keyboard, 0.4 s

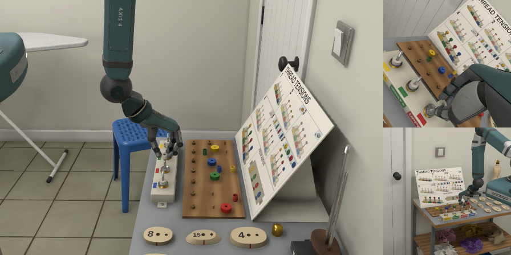R -73 527 857, 0 100 0, 97 0 24, 12, tips 15 31 125, 21 58 126, 5 59 126. Camera 615, 0 46 89, 100 0 0

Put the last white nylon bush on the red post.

> f14 x12
